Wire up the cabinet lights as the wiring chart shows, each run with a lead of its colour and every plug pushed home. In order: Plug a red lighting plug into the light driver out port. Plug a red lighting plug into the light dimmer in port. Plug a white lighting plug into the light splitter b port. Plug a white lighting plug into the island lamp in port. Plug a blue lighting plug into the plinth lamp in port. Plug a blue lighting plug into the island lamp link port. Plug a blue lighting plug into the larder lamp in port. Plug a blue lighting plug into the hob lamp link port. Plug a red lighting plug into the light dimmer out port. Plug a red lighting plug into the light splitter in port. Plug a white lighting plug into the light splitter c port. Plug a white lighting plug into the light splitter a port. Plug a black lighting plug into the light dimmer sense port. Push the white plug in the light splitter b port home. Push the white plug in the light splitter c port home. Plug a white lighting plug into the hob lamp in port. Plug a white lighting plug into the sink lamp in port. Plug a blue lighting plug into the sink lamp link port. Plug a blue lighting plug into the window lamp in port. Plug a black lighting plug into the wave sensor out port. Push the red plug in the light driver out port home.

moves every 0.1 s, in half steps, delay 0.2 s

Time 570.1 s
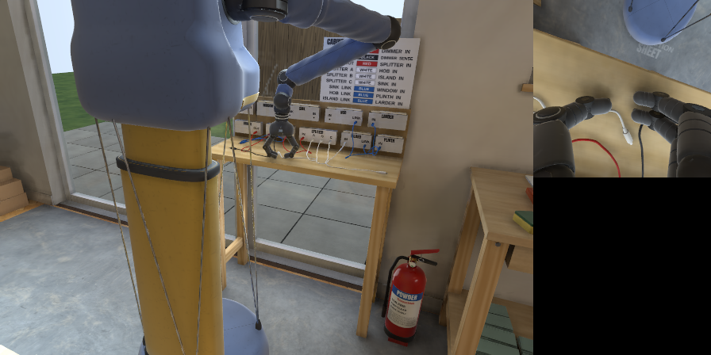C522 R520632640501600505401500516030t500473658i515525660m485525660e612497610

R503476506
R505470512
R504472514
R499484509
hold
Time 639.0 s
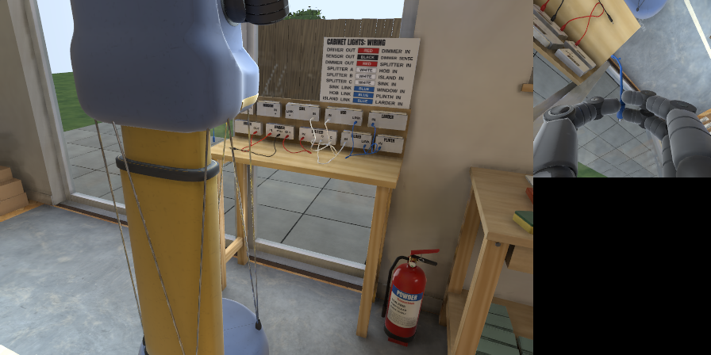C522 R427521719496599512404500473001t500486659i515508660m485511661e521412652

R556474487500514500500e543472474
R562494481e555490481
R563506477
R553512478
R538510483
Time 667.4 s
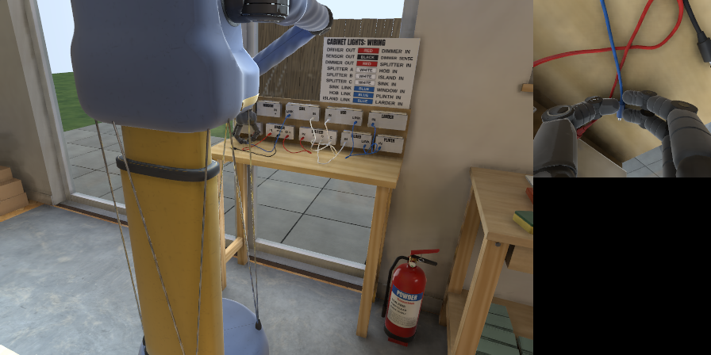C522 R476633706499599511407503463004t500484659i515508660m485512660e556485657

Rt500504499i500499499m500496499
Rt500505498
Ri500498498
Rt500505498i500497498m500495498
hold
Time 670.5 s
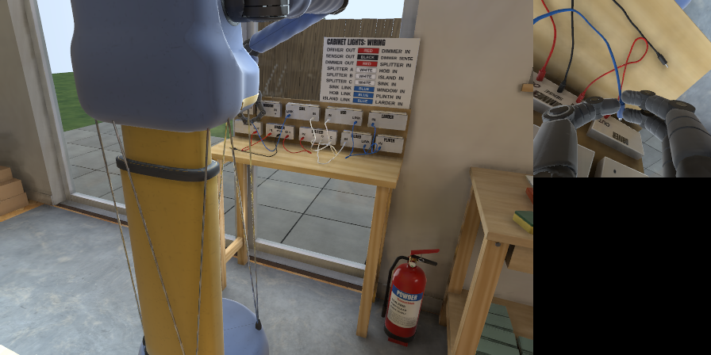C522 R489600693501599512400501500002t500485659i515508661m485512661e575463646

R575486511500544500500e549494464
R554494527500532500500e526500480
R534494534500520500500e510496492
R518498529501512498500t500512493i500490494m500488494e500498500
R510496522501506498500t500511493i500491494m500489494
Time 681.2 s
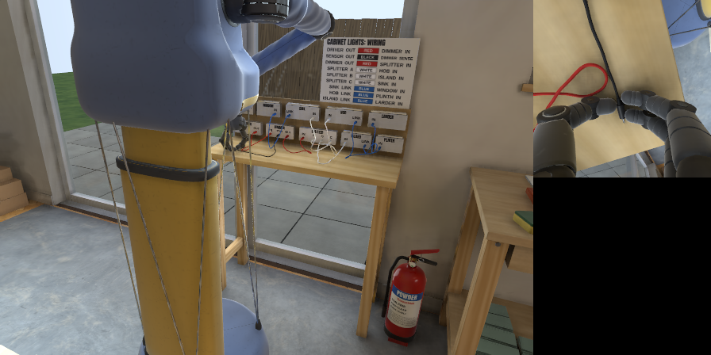C522 R463634675493599508419499441006t500483658i515508659m485514660e558489656

Rt500501500i500499500m500498499
Rt500501500m500498500
hold
R498500499t500502500
R498492499
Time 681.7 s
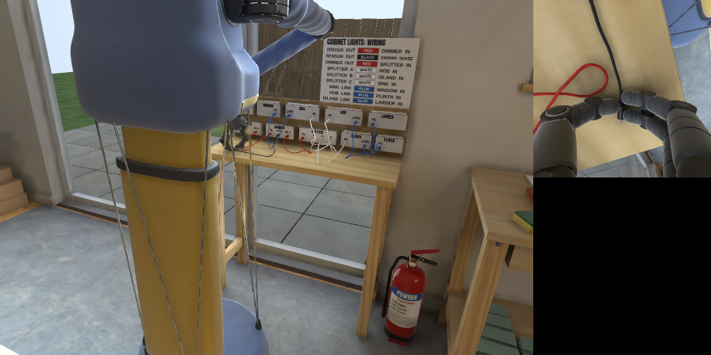C522 R463634675493599508419499441003t500485657i515508659m485513660e558489656

R497482501i500498500m500497499
R497470501t500503499
R497456505501506498500m500497499
R498444515501520498500t500504498i500497498m500496498
R496434526500534500500t500505498i500496498e499454502
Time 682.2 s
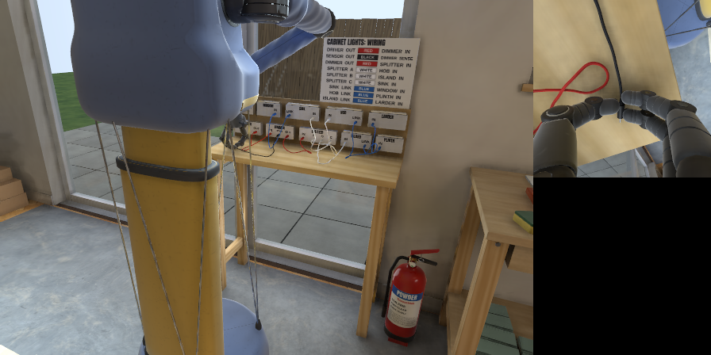C522 R463627676493599509418500443003t500485658i515508660m485512660e559485656

R498422538500548500500m500495498
R501414549499556497500i500495498
R508416561499560497500t500506497m500494498
R513426568501560498500t500507496i500494497m500493497
R517438573501558498500e492464502
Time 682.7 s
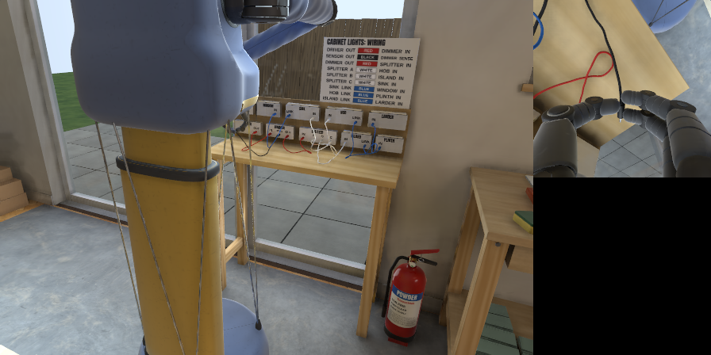C522 R463609685497599511403500477002t500485659i515508660m485512660e559473656

R517456573501552498500t500508496i500493497m500492496e485472505
R519480574501548498500
R519496569501540498500t500509495i500493496
R521502559501530498500t500510494i500492495m500491495
R517498547501522498500
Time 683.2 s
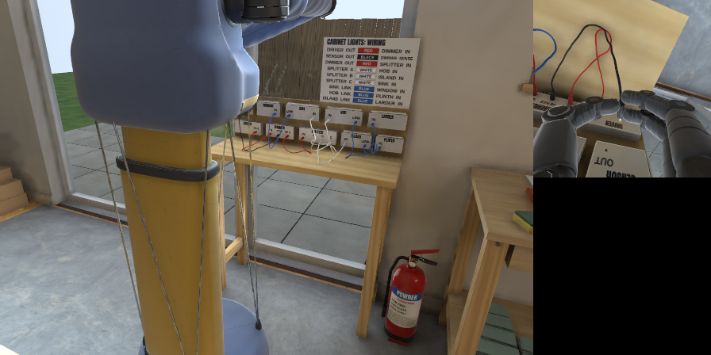C522 R469596704503599511404500527002t500485659i515507661m485512661e557469657

R512498530501514498500t500511494m500490495
R505500519503508499500
R503500511503504499500
R501500505i500491495
R499500502
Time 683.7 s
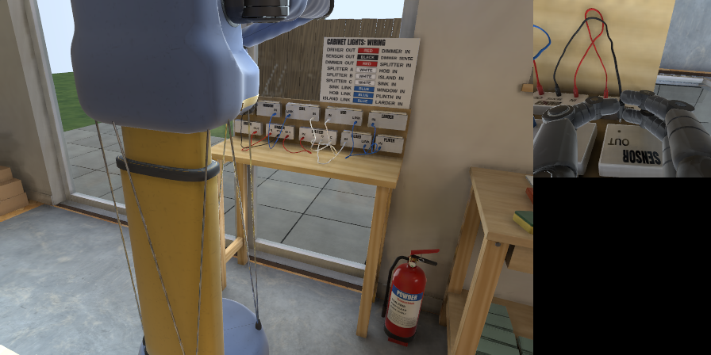C522 R473596715505599511409500541002t500485659i515507660m485512661e556470657

R497500501
R497500501500502500500
hold
R498502499
hold
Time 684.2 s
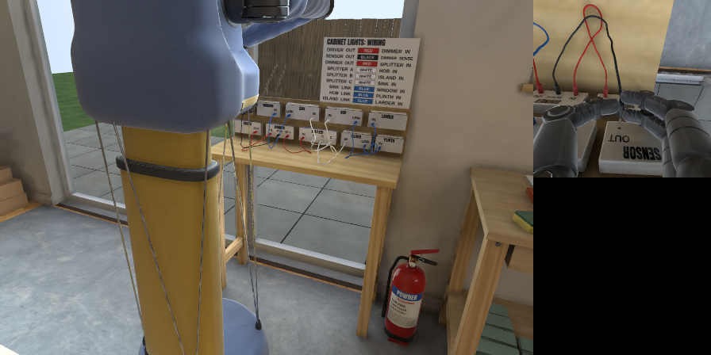C522 R474596715505599511409500542002t500485659i515507661m485512661e556470657

R498500499t500513492i500490494m500489494
R501496503m500488494
R501494505500498500500
R502496508
R502498508
R502500508e497494501
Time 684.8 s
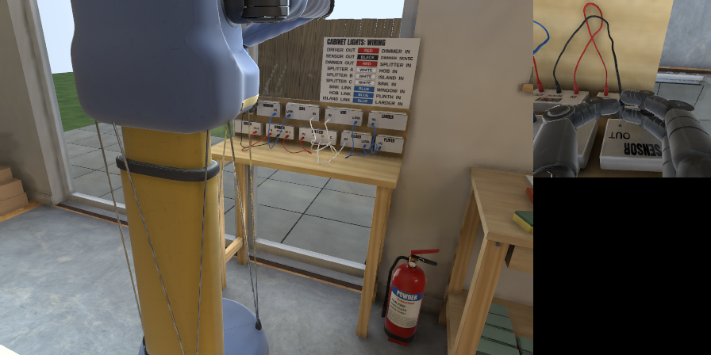C522 R475595717505599511409500541001t500485659i515507661m485512661e556470657

R502500508
R500500507
R502500508t500514491i500489493m500487493
R502502508t500514492i500490494m500488494
R504502509t500515491i500488493m500487493
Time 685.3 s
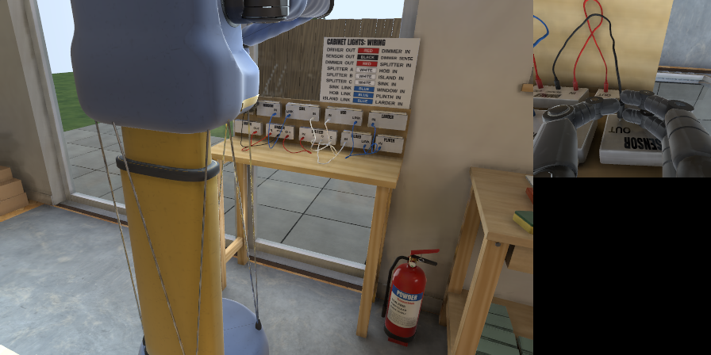C522 R475595719505599511409500541001t500485659i515506661m485512661e555469657

R503502511t500517490i500487492m500485492
R505502512t500518488i500486491m500484491
R505502515
R505502515t500519488
R505500512
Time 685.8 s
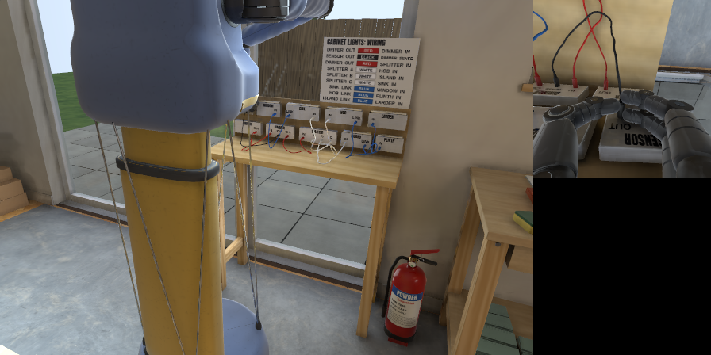C522 R476595721505599511409500541001t500485660i515506661m485511661e555469658

R505500515
R498502499
hold
hold
hold
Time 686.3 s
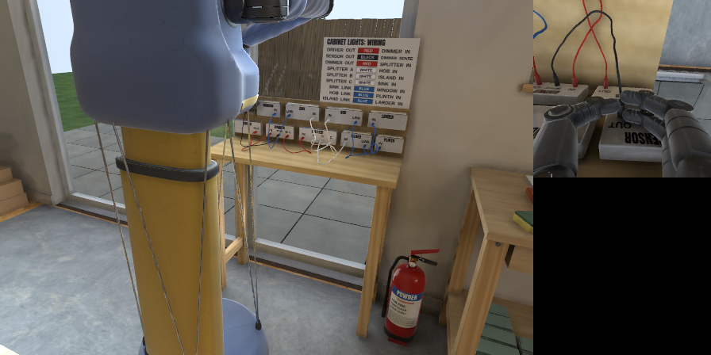C522 R476595721505599511409500542001t500486660i515506661m485512661e555469658

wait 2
Rt500517488i500487491m500485491
R498500499t500510493i500495495m500492495
Rt500502497i500504498m500500498
Rt500499499i500508499m500502499
Ri500508499m500502499
Rt500498499m500502499
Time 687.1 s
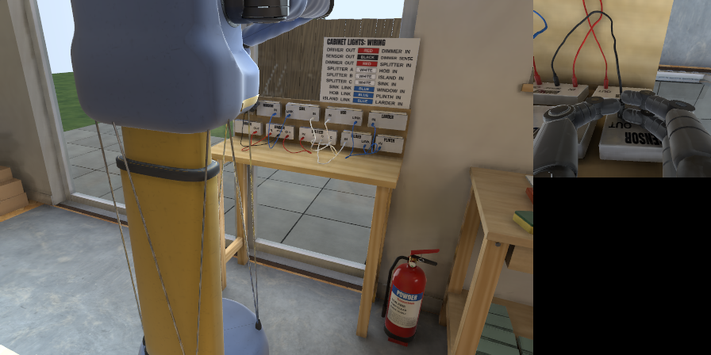C522 R476595721505599511409500542004t500485659i515511660m485513660e556469657

Rt500499500i500502500m500501500
hold
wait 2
R496496495
R494488490
R494478483
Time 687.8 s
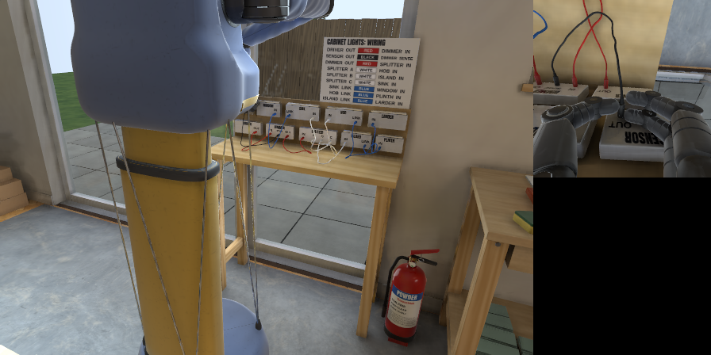C522 R476595721505599511409500541008t500484659i515515660m485514660e555469657

R496470475
R501472466
R512482456497502501500
R519490451
R522494448e537488480
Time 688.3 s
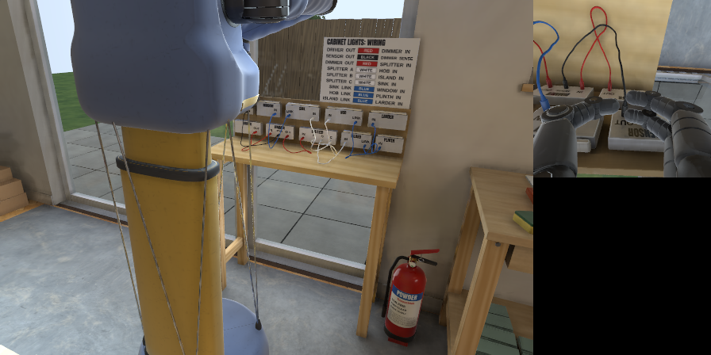C522 R478588712505599511409500542008t500484659i515515660m485514660e560465655

R522496448
R521496449
R523502453
R523512460497500498500
R522526478494502494500e500496500
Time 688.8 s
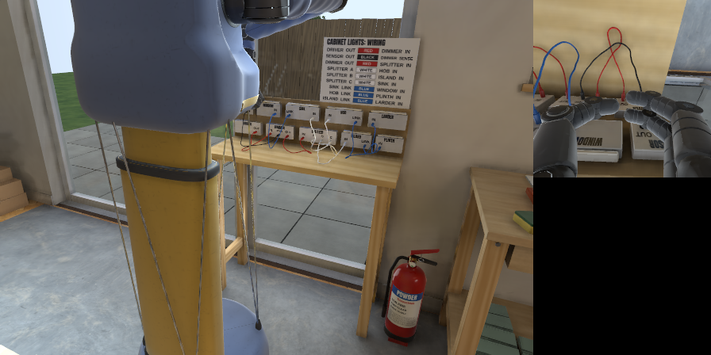C522 R483587700505599511409500542008t500484659i515515660m485514660e570463650

R518538501494502490500e464480518
R512546519494502487500e446486529
R509548524493502489500e449506528
R509544524496504495500
R510542522502510504500
